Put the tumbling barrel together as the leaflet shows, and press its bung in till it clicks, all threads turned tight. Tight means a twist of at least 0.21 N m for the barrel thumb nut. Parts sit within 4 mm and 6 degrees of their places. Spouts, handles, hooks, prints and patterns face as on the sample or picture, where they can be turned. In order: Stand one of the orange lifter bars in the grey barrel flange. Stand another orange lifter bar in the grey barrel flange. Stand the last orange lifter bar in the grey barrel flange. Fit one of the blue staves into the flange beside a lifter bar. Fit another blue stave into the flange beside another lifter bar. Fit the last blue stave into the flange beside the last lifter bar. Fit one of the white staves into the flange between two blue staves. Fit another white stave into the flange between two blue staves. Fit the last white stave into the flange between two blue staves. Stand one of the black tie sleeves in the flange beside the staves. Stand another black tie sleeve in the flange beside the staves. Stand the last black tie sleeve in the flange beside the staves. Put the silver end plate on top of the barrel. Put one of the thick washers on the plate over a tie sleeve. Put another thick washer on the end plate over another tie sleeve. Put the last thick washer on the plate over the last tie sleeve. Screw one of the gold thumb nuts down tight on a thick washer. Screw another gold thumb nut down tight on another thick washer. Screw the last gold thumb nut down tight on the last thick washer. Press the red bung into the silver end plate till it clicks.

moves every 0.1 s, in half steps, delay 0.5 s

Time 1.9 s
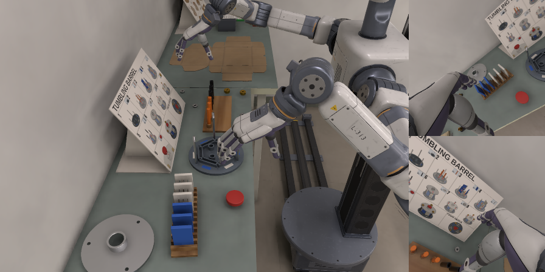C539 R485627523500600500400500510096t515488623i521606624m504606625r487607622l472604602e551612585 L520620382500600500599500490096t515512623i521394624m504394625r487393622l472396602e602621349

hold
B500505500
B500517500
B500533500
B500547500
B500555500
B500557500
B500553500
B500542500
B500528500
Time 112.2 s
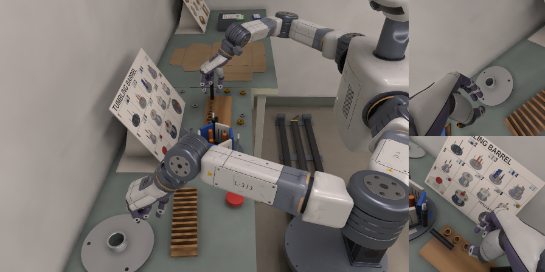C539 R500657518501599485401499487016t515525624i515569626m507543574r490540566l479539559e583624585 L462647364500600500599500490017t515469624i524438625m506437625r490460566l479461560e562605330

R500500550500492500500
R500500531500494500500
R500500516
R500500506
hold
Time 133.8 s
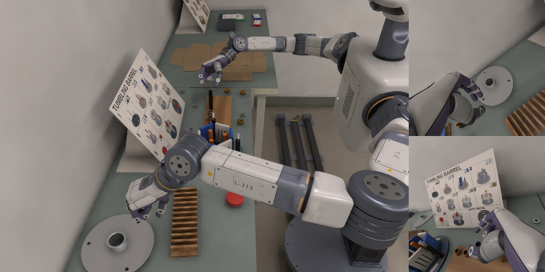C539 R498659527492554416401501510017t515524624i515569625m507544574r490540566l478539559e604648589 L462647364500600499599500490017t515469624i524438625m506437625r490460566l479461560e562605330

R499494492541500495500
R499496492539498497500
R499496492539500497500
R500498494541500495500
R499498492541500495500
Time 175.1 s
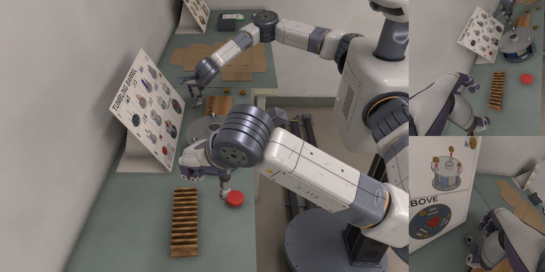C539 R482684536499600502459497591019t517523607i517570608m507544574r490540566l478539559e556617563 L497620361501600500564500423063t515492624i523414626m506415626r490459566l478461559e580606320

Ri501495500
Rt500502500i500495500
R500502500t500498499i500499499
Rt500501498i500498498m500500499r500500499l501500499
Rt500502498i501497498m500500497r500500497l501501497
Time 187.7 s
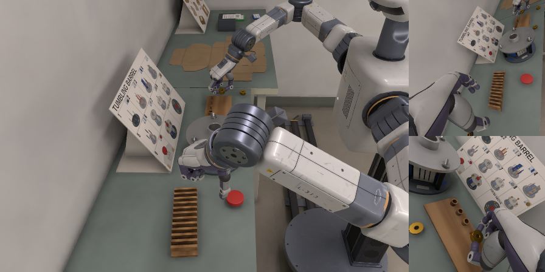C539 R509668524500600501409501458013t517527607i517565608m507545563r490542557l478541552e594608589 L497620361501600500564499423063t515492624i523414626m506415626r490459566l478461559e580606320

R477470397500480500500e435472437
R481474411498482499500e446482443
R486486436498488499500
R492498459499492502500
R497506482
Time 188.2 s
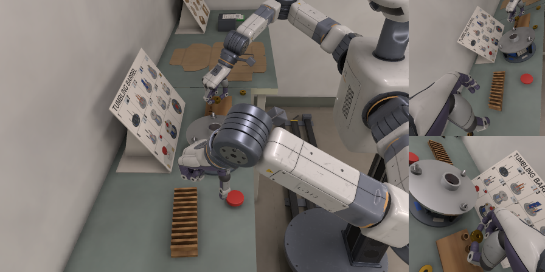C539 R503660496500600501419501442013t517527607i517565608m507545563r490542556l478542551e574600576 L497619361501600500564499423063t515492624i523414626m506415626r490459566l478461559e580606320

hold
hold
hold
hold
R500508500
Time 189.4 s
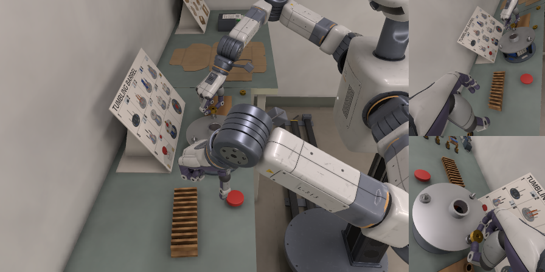C539 R499658478500600500426500433013t517527607i517565608m507545563r490542556l478542551e561596563 L497620361501600500564500423063t515492624i523414626m506415626r490459566l478461559e580606320

hold
R500504500500514500500
R500506500500534500500
R503506500500560500500e489500485
R502506501500580500500e480506478
R503506500500596500500
R503506500500612500500
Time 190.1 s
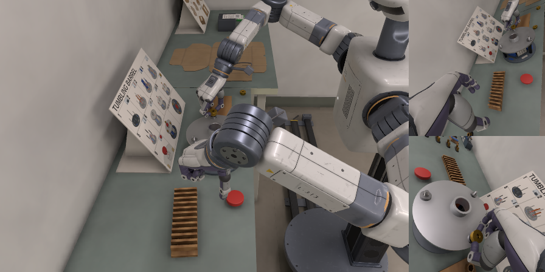C539 R499660478500600500426500433013t517527607i517565608m507545563r490542556l478542551e561597563 L497620361501600500564500423063t515492624i523414626m506415626r490459566l478461559e580606320

R503506500500620500500
R504504498501622498500
R501504498503582500500t501503499i501495499
R500504500503496500500t500501500i500499500e500496497
R504504511500440500500t500498500i500502500e529502559
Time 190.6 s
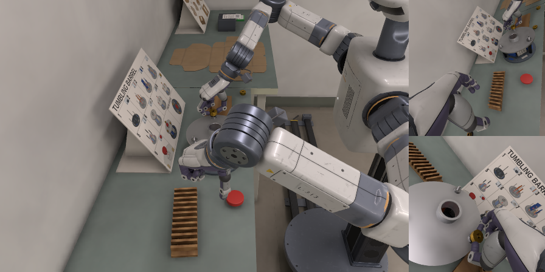C539 R500661478500600500401500487013t517527606i517565608m507545563r490542556l478542551e556594555 L497619361501600500564500423063t515492624i523414626m506415626r490459566l478461559e580606320

R513500534500448500500t500495501i500504500
R510500540500480500500t499495501i499504499
R490498518t500497500i500504500m500500502r500499501l500499501
R469500484t500500499m500499505r500497503l500500503
R456500452i500501500m500500506r500499506l500499504
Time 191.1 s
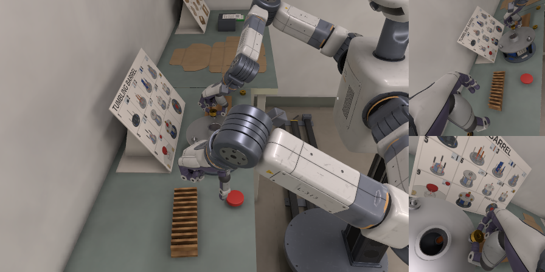C539 R500661478500600501407500538013t517528606i517566608m507545563r490542556l478542551e552592547 L497620360501600500564500423063t515492624i523414626m506415626r490459566l478461559e580606320

R464500438m500500506r500499505l501498506
R481498436t505501500m500500505l501497504 L498500499500502500500
R496502455t509504498r500500502l501499503
R526506488t504503498m500499502r500500502
R550500527500500500500t501501500m500500502r500500502l500500502 L500500503
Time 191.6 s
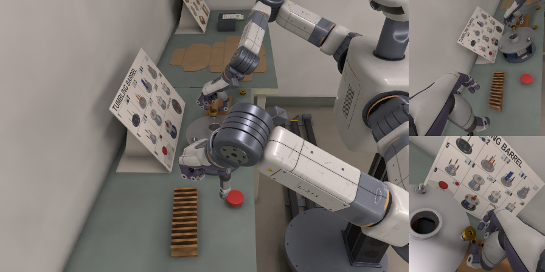C539 R499661483500600500403500524020t516523607i517571608m507544565r490541557l478542552e554593552 L497619361500600500564500423063t515492624i523414626m506415626r490459566l478461559e580606320

R557494556t499500500r500500502
R541498566r500500502
R516504561i500493498
R492502538i501492498
R464498506i500498499
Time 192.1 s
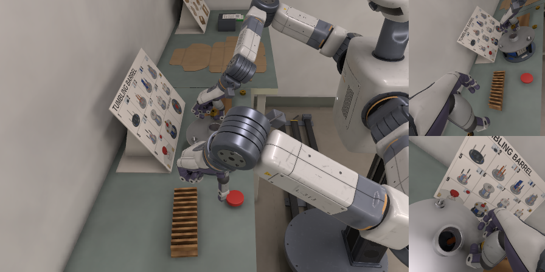C539 R497661471500600501403500523019t518523606i517571608m507544572r490540563l479539558e549593543 L496620360501600500563499422063t515492624i523414626m506415626r490459566l478461559e580606320

R448500474
R446502446i500501500e466498442
R462502436
R482498435
R495502454t509505498
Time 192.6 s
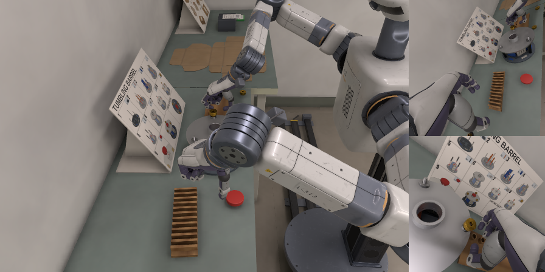C539 R504661485500600500403500523019t517523606i517570608m507544574r490540566l478539559e556593555 L497619361500600500563500422063t515492624i523414626m506415626r490459566l478461559e580606320

R524506487
R550502527t501501500
R559494558t499500500
R542498568t499499500
R516504561
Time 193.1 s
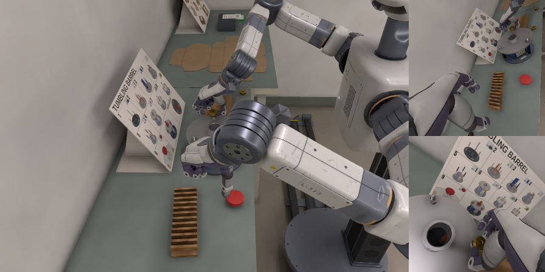C539 R496660473500600500403500523020t516522607i517570607m507544574r490540566l478539559e549593542 L497619361500600500563500422063t515492624i523414626m506415626r490459566l478461559e580606320

R490502536i500492498
R464498506i500498500
R450500476
R446502446
R462500436i500501500
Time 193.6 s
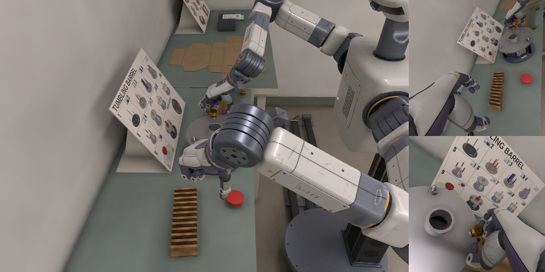C539 R504661480500600500403500523021t517524606i517576609m507544574r490540566l478539559e554592551 L497619361500600500563500422063t515492624i523414626m506415626r490459566l478461559e580606320

R482498435e473494443
R498502453t509505498
R526506488
R552500526t500501500
R559496558
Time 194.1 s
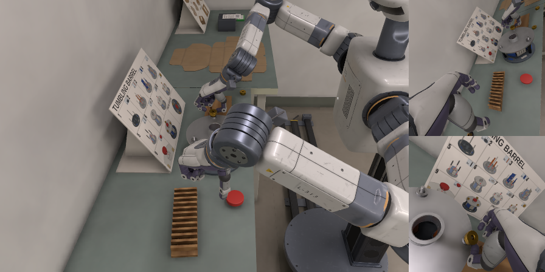C539 R498661481501600501403501523020t512522607i517570607m507544574r490540566l478539559e553594550 L497619361500600500563500422063t515492624i523414626m506415626r490459566l478461559e580606320

R541498566
R516504561
R502500541i500492498
R495498522i500498500
R496500507
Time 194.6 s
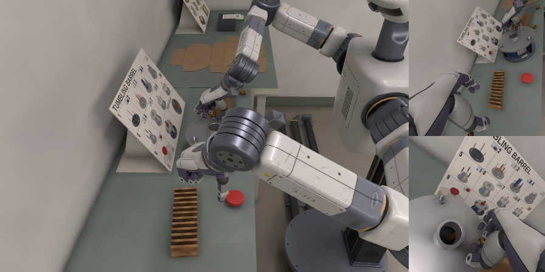C539 R500661473500600501403500523018t518524606i517571607m507544574r490540566l478539559e551593545 L496620360501600500563500422063t515492624i523414626m506415626r490459566l478461559e580606320

hold
hold
R478500489
R455500475
R444500452
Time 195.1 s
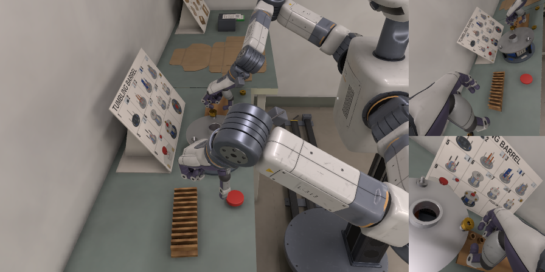C539 R505661485500600500403500523018t517524606i517570607m507544574r490540566l478539559e557593556 L497619361500600500563500422063t515492624i523414626m506415626r490459566l478461559e580606320

R452500439
R476500435t502501500
R490500441t510504499e479492453
R512506473t506505497
R542502509t502501499
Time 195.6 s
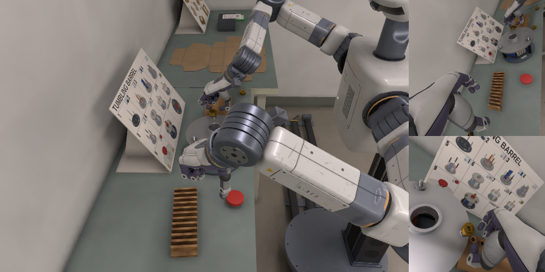C539 R500661484500600500403500523018t517524606i517570608m507544574r490540566l478539559e555594553 L497619361500600500563500422063t515492624i523414626m506415626r490459566l478461559e580606320

R556498548t499500500
R551496567
R525500566
R504502551i500492498
R473500519
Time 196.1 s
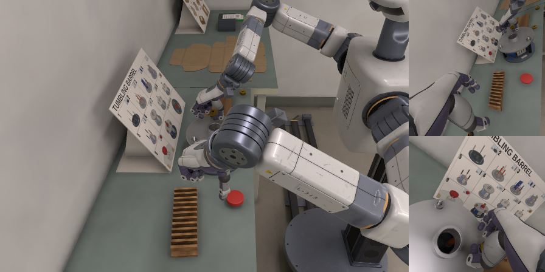C539 R496662471500600501403500523019t518523606i517570608m507544574r490540566l478539559e549593542 L496620360501600500563499422063t515492624i523414626m506415626r490459566l478461559e580606320

R454500487
R447502455i500501500
R452500439i500501500
R476500435
R490500444t509504498
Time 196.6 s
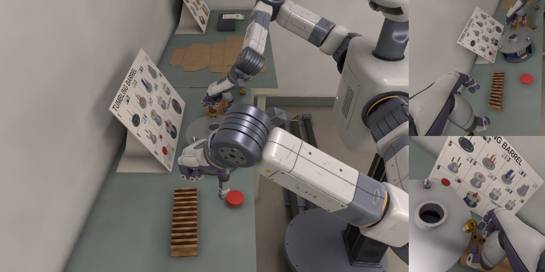C539 R504661485500600500403500523019t517523606i517570608m507544574r490540566l478539559e556593555 L497619361500600500563500422063t515492624i523414626m506415626r490459566l478461559e580606320

R514506475t505505497
R543504511t501501499e514486517
R558496546
R552496565
R524500565
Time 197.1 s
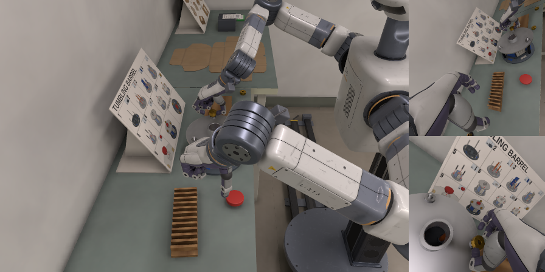C539 R496661474499600500403499523021t516522608i517571608m507544574r490540566l478539559e549594543 L498619361500600500563500422063t515492624i523414626m506415626r490459566l478461559e580606320

R503502549i500491498
R473500519i500495499
R452500488i500499500
R447502455
R454502437
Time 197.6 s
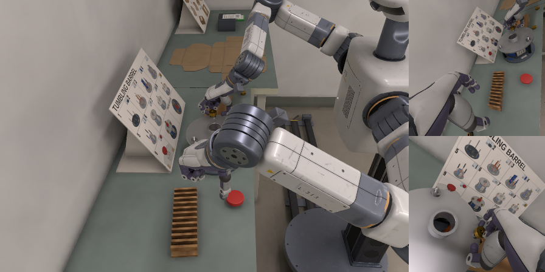C539 R503661478499600500403499523023t518524606i517579610m507544574r490540566l478539559e553592550 L497619360500600500563500422063t515492624i523414626m506415626r490459566l478461559e580606320

R475500434t503501500
R487504441t510503499
R511506475t506504498
R543502511t501501500
R559494548
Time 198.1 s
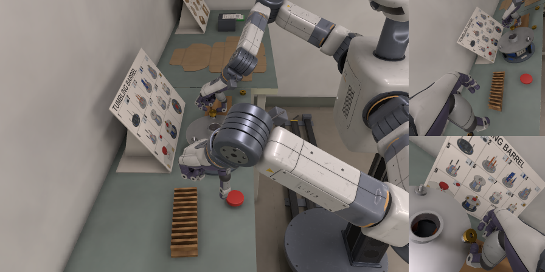C539 R498661482501600501403500523020t514522606i517570608m507544574r490540566l478539559e553594551 L497619361500600500563500422063t515492624i523414626m506415626r490459566l478461559e580606320

R552496565t498500500e538490561
R524504565
R503504549i500491498
R473500519
R455498488i500499500
